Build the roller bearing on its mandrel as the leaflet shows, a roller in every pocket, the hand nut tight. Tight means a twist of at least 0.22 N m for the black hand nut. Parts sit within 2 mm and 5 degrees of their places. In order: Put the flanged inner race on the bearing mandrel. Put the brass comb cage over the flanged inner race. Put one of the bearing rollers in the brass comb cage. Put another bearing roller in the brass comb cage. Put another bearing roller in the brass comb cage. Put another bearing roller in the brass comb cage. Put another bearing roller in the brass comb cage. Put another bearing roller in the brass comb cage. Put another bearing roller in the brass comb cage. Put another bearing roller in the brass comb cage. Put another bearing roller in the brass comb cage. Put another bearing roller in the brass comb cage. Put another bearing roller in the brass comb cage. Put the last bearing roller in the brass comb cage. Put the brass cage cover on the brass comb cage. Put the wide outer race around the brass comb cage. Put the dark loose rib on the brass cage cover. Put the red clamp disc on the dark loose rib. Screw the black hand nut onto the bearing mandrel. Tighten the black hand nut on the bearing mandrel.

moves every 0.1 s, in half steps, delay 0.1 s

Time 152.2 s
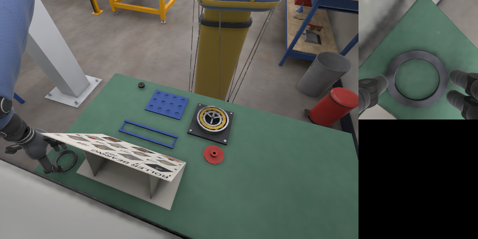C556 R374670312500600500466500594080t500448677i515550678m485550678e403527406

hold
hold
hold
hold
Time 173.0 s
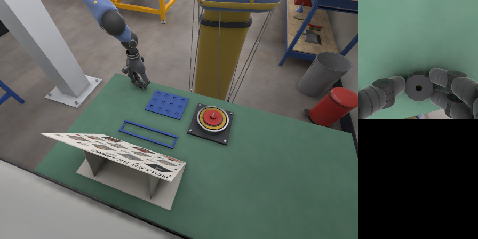C556 R444674423500600500423500564029t500474677i515524678m485526678e374526479

R507496498t500516494i500490497m500487496
R526490486500488500500t500516494i500489496m500486495
R548484473500476500500
R566478458499466502500
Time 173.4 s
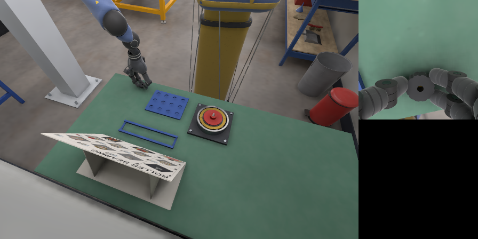C556 R450673420500600500418500557027t500475676i515523678m485526678e375527473

R580474450499458502500
R585472446500456500500
R585474446500456500500t500516494i500489496m500485495e532504388
R585474448500456500500e542500383
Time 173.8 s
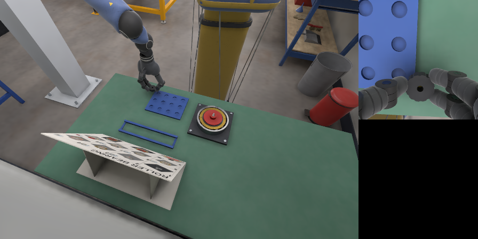C556 R468668408500600499404500527027t500475676i515523677m485526678e381530448

R585472448502456501500
R585472448502456501500t500517493i500488496m500484495
R585472448500456500500
R585474446500458500500t500519493i500487496m500483495e557494399
